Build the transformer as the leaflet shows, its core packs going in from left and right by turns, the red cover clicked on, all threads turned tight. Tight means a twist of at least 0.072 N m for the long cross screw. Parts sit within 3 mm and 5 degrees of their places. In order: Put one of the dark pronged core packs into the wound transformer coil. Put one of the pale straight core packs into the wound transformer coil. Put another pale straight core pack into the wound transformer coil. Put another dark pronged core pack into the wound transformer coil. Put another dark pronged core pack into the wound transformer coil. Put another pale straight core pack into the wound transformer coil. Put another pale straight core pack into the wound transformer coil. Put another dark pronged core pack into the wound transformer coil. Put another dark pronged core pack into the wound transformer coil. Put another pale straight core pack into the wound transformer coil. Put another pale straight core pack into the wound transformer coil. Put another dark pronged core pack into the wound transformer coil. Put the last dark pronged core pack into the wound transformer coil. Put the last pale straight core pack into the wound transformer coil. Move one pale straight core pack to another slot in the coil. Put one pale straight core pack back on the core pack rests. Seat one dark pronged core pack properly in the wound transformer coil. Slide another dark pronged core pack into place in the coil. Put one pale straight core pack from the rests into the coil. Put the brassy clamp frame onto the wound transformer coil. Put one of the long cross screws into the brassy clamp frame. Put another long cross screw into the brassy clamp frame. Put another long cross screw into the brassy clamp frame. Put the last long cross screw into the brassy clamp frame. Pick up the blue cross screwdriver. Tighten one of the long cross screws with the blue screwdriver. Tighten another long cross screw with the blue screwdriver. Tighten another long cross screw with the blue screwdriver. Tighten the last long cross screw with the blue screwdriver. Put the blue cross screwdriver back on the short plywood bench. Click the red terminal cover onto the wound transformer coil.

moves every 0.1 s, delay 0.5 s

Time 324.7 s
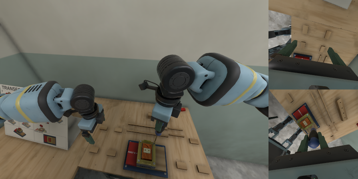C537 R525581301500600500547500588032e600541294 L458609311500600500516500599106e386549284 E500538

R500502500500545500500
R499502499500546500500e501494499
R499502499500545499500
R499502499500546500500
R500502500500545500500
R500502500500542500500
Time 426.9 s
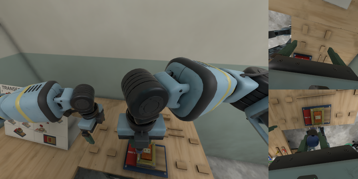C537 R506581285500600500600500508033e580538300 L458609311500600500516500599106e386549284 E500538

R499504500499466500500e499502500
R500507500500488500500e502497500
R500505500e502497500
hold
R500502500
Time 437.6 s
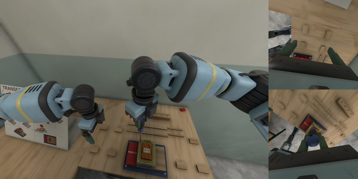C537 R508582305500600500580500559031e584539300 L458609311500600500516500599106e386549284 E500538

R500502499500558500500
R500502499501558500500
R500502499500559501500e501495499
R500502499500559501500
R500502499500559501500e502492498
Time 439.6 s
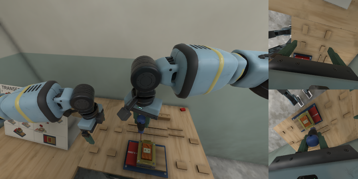C537 R508582304501600500413501549031e584524297 L458609311500600500516500599106e386549284 E500538

R500500500499442500500e500508502
R500500500500443500500
R500500500500443500500
R500500500499442500500e499509502
R500500501499442500500
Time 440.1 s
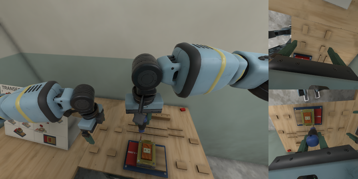C537 R509580304500600500401500488031e585525297 L458609311500600500516500599106e386549284 E500538

R500499501500442500500e500506501
R500500500500442500500
R499500500499442500500
R499501500499442500500e500505501
R500500500500443500500
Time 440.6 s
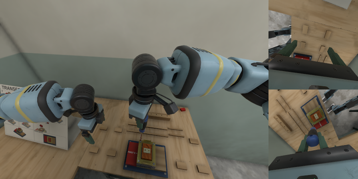C537 R509580304500600500464500407031e585530298 L458609311500600500516500599106e386549284 E500538

R500499500500442500500
R499500500499442500500
R499500500499442500500e500505501
R500500500500442501500
R500499500500443501500
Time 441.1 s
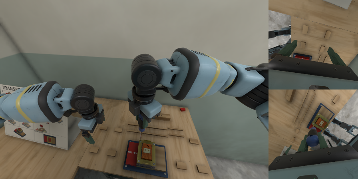C537 R509581304500600500567500426031e584534299 L458609311500600500516500599106e386549284 E500538

R500500500500442500500e500503500
R500500500499442500500
R500500499499446500500
R500504499500466500500
R500507500500488500500
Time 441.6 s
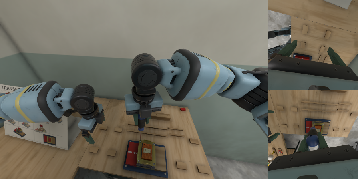C537 R508580304500600500597500524031e584538299 L458609311500600500516500599106e386549284 E500538

R500506500
hold
hold
R500502500500525500500
R500502500500549500500e500497500
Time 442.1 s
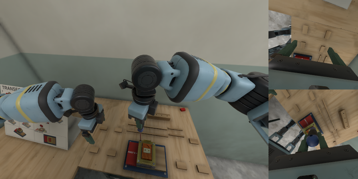C537 R508582304500600500546500589031e584541300 L458609311500600500516500599106e386549284 E500538

R500502500500557500500
R500502500500558500500e502494499
R500502500500559500500
R500502500500559500500
R500502500500559500500
R500502500500558500500e503494499
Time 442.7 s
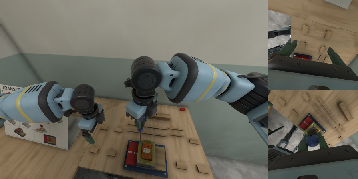C537 R508582304500600500574500568031e584541300 L458609311500600500516500599106e386549284 E500538

R500502499500559501500
R500502499500558501500
R500502499500559500500
R500502500500559500500e501494499
R500502499500558501500
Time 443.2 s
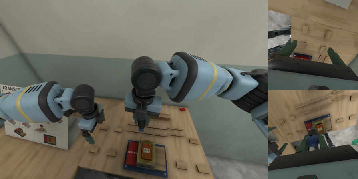C537 R509582305500600500594500467031e584538299 L458609311500600500516500599106e386549284 E500538

R500502499500559501500
R499502499500559501500e500494499
R499502500500559500500
R499503499500559500500
R499503499501559501500e501492498
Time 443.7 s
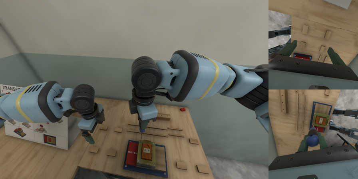C537 R509582305501600500514500401031e585535299 L458609311500600500516500599106e386549284 E500538

R499503499501558501500
R499503500501559501500
R499503501500558501500e501492498
R499502501500555501500
R499498500501534500500
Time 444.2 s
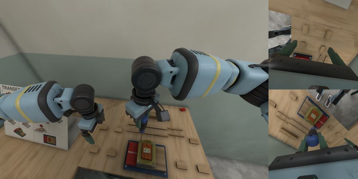C537 R509582304501600500418501443031e585531298 L458609311500600500516500599106e386549284 E500538

R499495500501509500500
R500495500500479501500
R501498500500455501500
R501499500500444500500e500509502
R500500500499442499500
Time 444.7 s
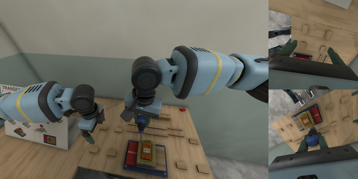C537 R509582304500600499410501543031e585526297 L458609311500600500516500599106e386549284 E500538

R499500500499443500500e497507502
R500500500499442500500
R501499501500442500500
R500500501500443500500e500506501
R500500500499442500500
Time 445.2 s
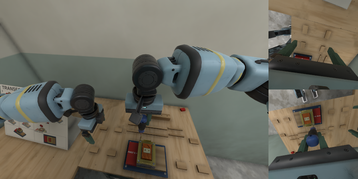C537 R509581304500600500400500499031e585528297 L458609311500600500516500599106e386549284 E500538

R500500500500442500500
R500501500500442500500e500506501
R499500500499442500500
R499499500499442500500
R500500501500442500500e499506501
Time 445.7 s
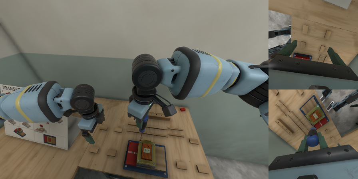C537 R509581304500600500454500411031e585533298 L458609311500600500516500599106e386549284 E500538

R500500501500442500500
R500499500499443500500
R499500499499442500500e501503500
R499500500499442501500
R499500500500443501500
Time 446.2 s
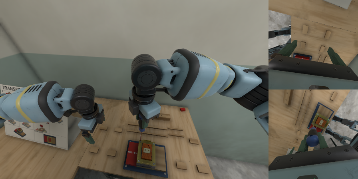C537 R509581304500600500558500418031e584537299 L458609311500600500516500599106e386549284 E500538

R500501500500443500500
R500500499500441500500e498504501
R500500499499446500500
R500503500500467500500
R500506500
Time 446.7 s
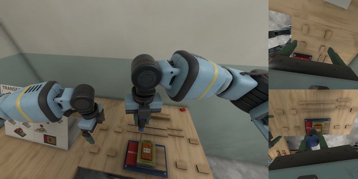C537 R508581305500600500599500514031e584539300 L458609311500600500516500599106e386549284 E500538

R500506500500498500500
hold
hold
hold
R500502500500525500500
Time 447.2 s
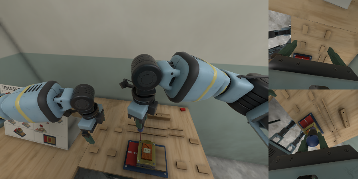C537 R508581304500600500547500588031e583542300 L458609311500600500516500599106e386549284 E500538

R500502500500549500500e503495499
R500502500500558500500
R500502500500558500500
R500502500500558500500
R500502500500558500500e503495499
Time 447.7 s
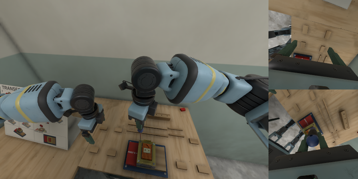C537 R508582304500600500549500587031e583543300 L458609311500600500516500599106e386549284 E500538

R500502500500560500500
R500502499500559501500
R500502499500559501500
R500502500500558501500e503495499
R500502500500559501500
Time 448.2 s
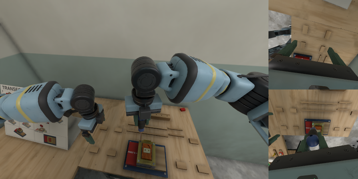C537 R508582305500600500600500499031e584541300 L458609311500600500516500599106e386549284 E500538

R500502500500559501500
R499502499500558501500
R499502499500559501500e501494499
R499502499500559501500
R499502500500559501500
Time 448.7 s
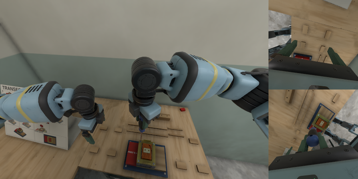C537 R509583305501600500545500411031e584538299 L458609311500600500516500599106e386549284 E500538

R499502500501559501500e501494499
R499502500501559501500
R499502500501558501500
R499502500501559501500e502492498
R499502500501559501500
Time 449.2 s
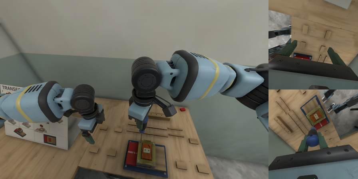C537 R509582304501600500441501419031e585535299 L458609311500600500516500599106e386549284 E500538

R499502500501555501500
R499498501500535500500
R500495501500508500500
R500495500500478501500
R500497499500454501500e502502500
